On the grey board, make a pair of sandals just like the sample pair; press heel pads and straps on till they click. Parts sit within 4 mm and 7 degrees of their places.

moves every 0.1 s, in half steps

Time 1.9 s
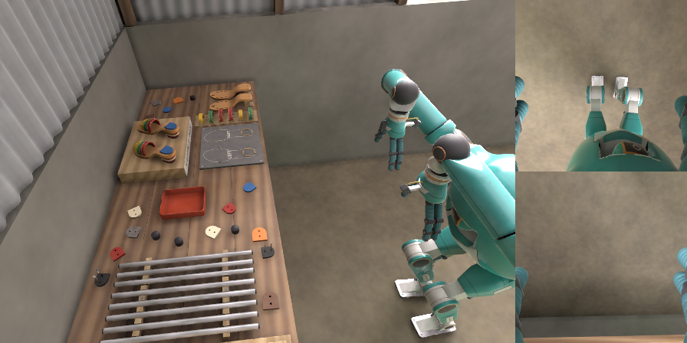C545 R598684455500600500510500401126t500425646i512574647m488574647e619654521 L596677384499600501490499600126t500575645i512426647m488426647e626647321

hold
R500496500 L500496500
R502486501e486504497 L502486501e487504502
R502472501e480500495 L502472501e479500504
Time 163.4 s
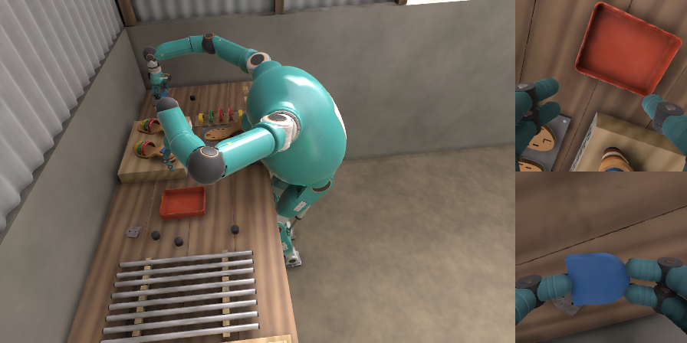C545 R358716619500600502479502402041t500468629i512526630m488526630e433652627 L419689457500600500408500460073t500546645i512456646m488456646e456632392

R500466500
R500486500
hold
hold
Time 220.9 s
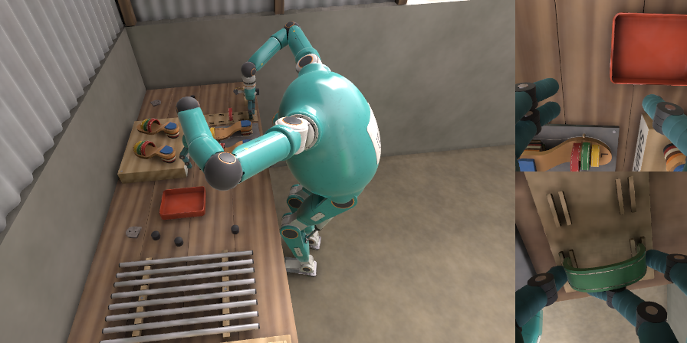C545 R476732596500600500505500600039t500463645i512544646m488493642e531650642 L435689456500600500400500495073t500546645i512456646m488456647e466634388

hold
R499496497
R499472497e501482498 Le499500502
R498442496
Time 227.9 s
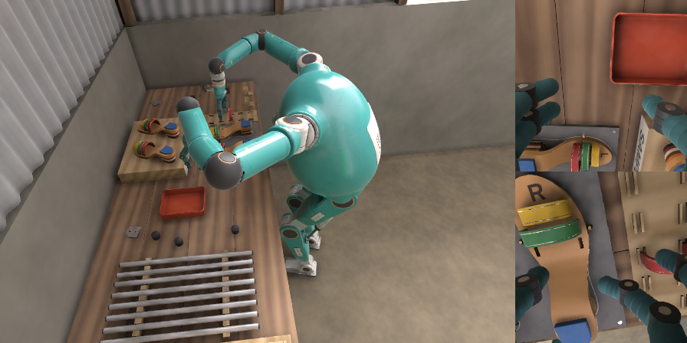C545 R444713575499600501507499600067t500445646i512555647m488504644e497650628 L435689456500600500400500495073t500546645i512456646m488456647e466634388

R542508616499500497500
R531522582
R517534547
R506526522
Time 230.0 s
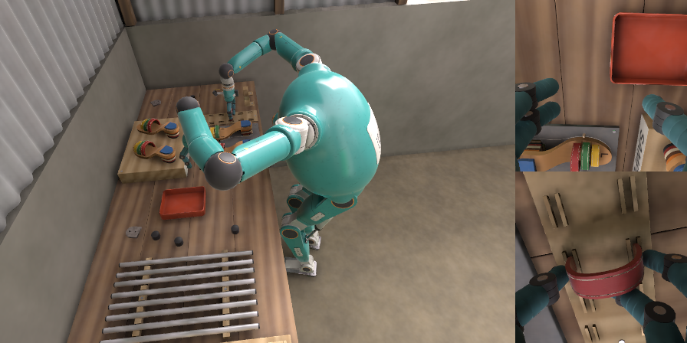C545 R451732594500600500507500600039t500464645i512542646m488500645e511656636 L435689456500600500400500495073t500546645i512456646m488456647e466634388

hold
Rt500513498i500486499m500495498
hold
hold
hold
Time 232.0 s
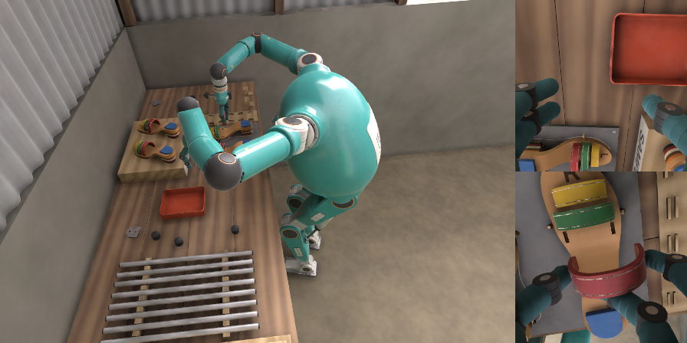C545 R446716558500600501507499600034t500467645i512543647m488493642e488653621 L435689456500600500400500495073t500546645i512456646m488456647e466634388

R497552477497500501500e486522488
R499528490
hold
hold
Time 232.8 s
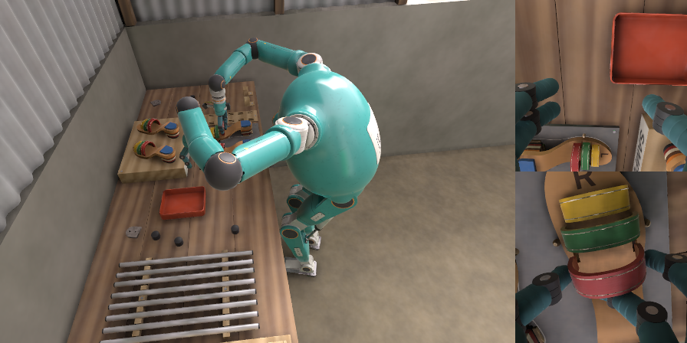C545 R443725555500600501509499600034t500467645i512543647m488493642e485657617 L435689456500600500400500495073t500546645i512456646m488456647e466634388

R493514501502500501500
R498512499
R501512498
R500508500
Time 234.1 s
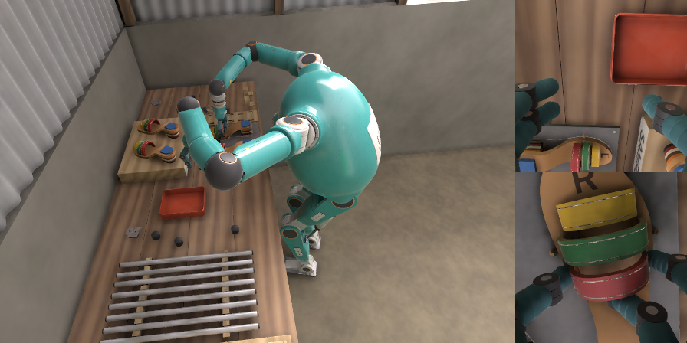C545 R442730555499600502508498600034t500468645i512545646m488493642e484660616 L435689456500600500400500495073t500546645i512456646m488456647e466634388

R501498503
R501494503
R499490502
hold
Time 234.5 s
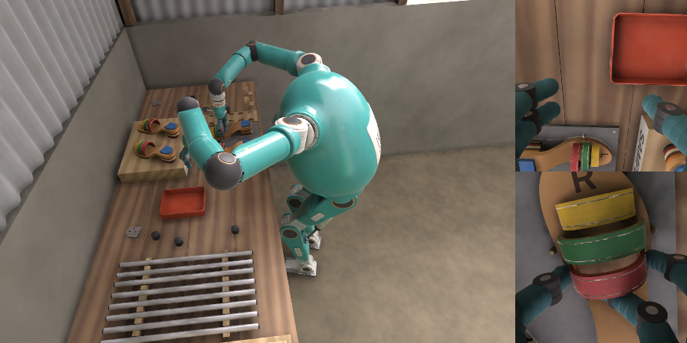C545 R442729555500600502508498600034t500467645i512544646m488493642e484659617 L435689456500600500400500495073t500546645i512456646m488456647e466634388

hold
hold
R499496502
R499494502
hold
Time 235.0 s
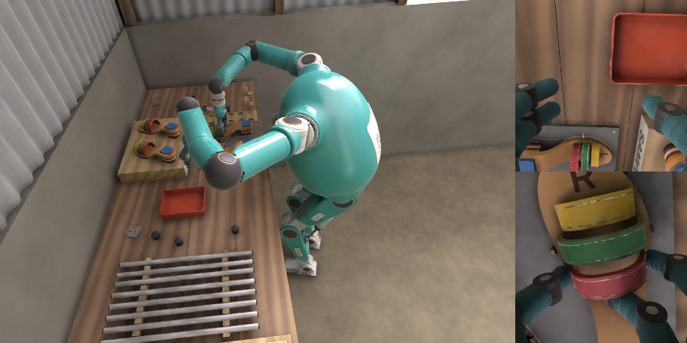C545 R442728555500600501508499600034t500467645i512544646m488493642e484659617 L435689456500600500400500495073t500546645i512456646m488456647e466634388

hold
hold
R498502499t500521494i500478498m500494497
R498506496t500532488i500469495m500487492
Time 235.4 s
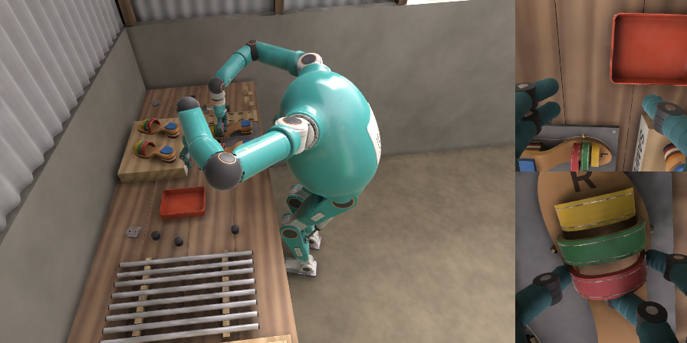C545 R443728555500600501508499600033t500467645i512544646m488492642e484659617 L435689456500600500400500495073t500546645i512456646m488456647e466634388

R499506497t500533487i500468494m500487491
Rt500532487i500464492m500491494
Rm500492495
Ri500463492
Rt500510497i500492500m500509507
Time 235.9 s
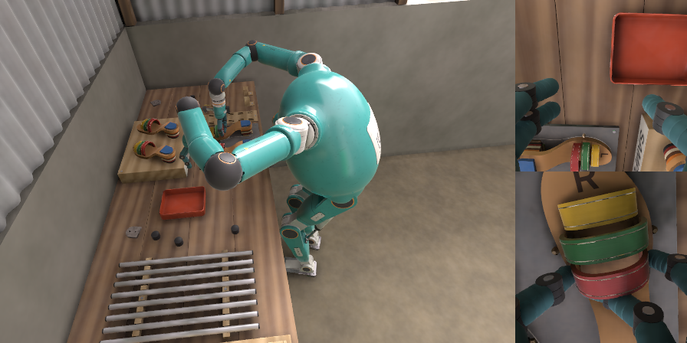C545 R442729554500600501508499600030t500470644i512545647m488489640e484659616 L435689456500600500400500495073t500546645i512456646m488456647e466634388

Rt500470499i500516499m500513508
Ri500519498m500517509
Rt500470498i500521497m500519508
Rt500487498i500504499m500509504
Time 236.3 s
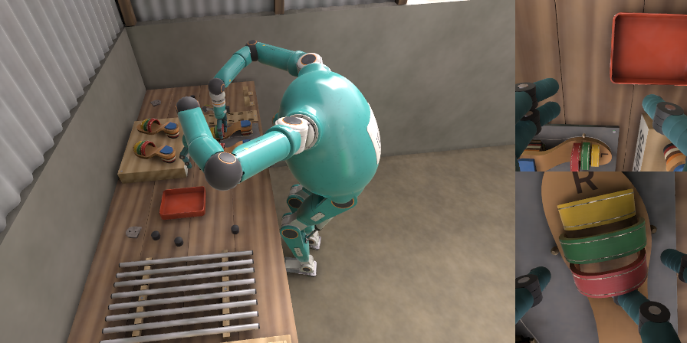C545 R442728555500600502508498600073t500443644i512562646m488505650e484659616 L435689456500600500400500495073t500546645i512456646m488456647e466634388

Rt500500501i500494501m500499499
Rt500505502i500490502m500497497
Rm500499497
Rm500501497
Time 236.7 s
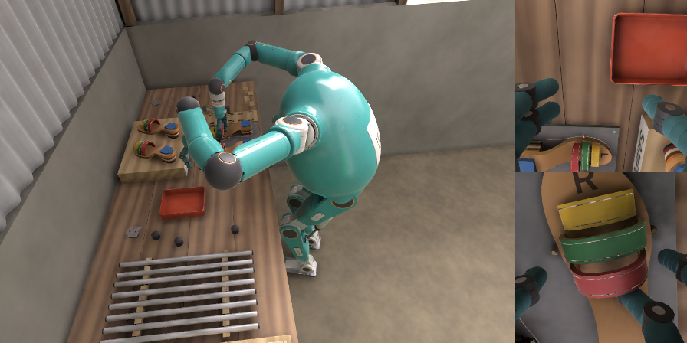C545 R442728555500600502508498600070t500444645i512556647m488506649e484659616 L435689456500600500400500495073t500546645i512456646m488456647e466634388

Rm500499497
Rm500498497
hold
hold
R500468500t500506500i500494500m500541502 Lt500509500i500491500m500491500
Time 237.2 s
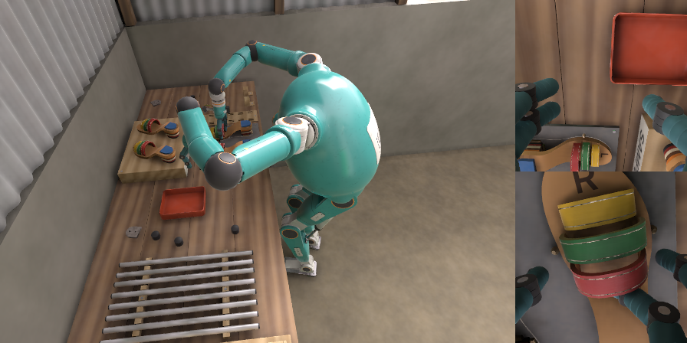C545 R442729554500600502508498600068t500445645i512555647m488504645e484659616 L435689456500600500400500495073t500546645i512456646m488456647e466634388

R500436504500504500500t500498501i500502500m500553502 Lt500518500i500482500m500482500
R506420526500524500500t500487500i500511499m500554500 Lt500526500i500475500m500475500
R516418553500548500500t500478500i500521500m500541498 Lt500522500i500478500m500478500
R524434578499570502500t500484500m500521499e563452552 Li500487500
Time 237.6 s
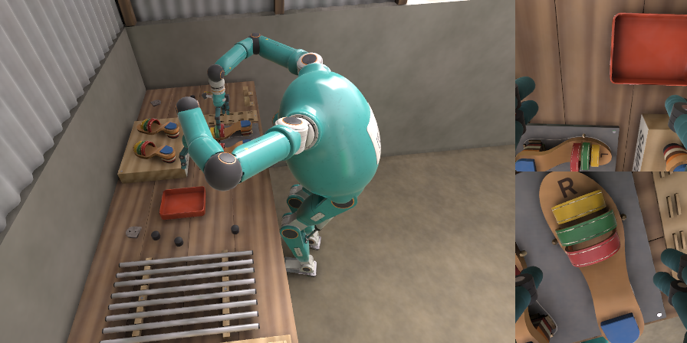C545 R444713560500600501526499596111t500434646i512564647m488561648e488651621 L435689456500600500400500495122t500570646i512431647m488431647e466634388

R528452596497586501500i500510500m500513499 Li500495500
R530460602498592499500t500496499 Lm500499500
R530464602499592497500t500498500
R528464596500588500500 L498500499
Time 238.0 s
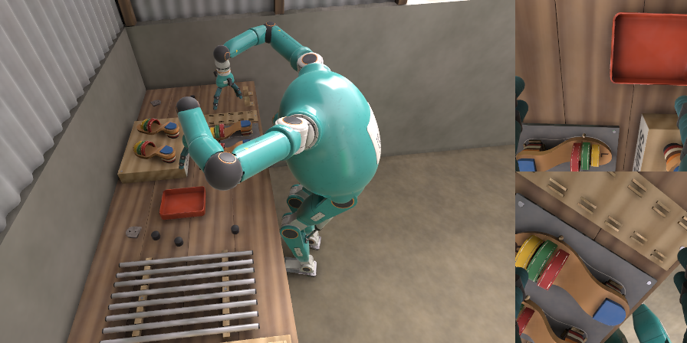C545 R450703582500600500581500559126t500425645i512574647m488574647e506644633 L435689456500600500400500495126t500575646i512426647m488426647e466634388

R524468587500580500500
R521474569500564500500 L500500500
R514482547501544498500
R507490525501524498500
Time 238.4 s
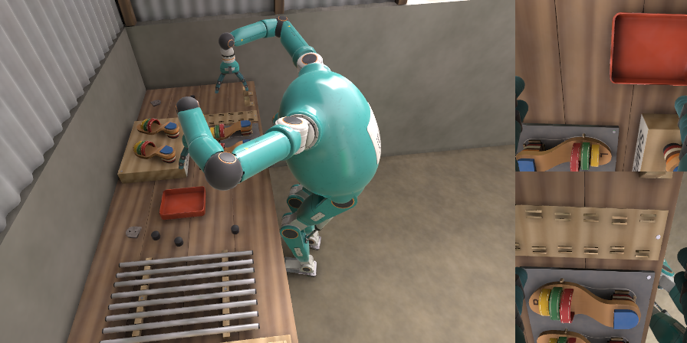C545 R454697597500600500599500514126t500424646i512574647m488574647e519641637 L435689456500600500400500495126t500575646i512426647m488426647e466634388

hold
hold
hold
R500500500
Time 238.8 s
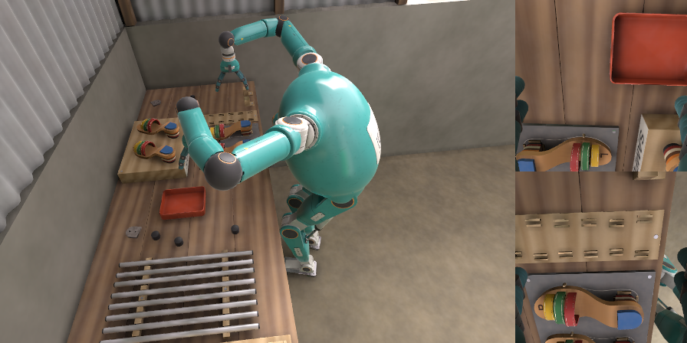C545 R454697598500600500599500510126t500424646i512574647m488574647e519641638 L435689456500600500400500495126t500575646i512426647m488426647e466634388

hold
hold
hold
hold
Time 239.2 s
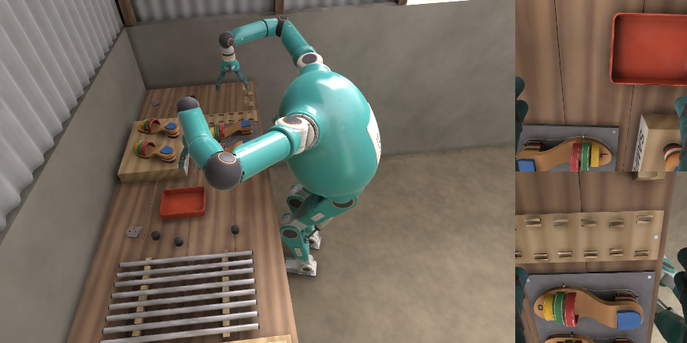C545 R454697598500600500599500510126t500424646i512574647m488574647e519641638 L435689456500600500400500495126t500575646i512426647m488426647e466634388

hold
hold
hold
hold
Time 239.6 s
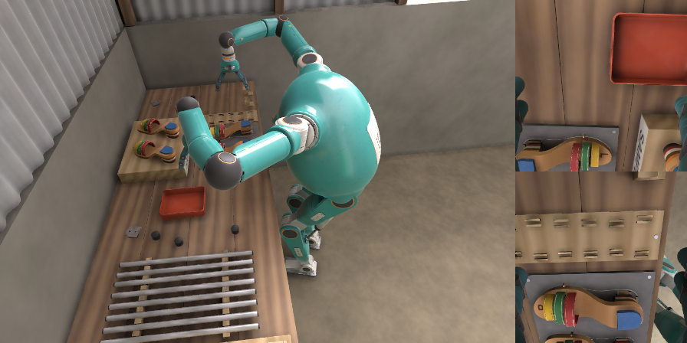C545 R454697598500600500599500510126t500424646i512574647m488574647e519641638 L435689456500600500400500495126t500575646i512426647m488426647e466634388

done
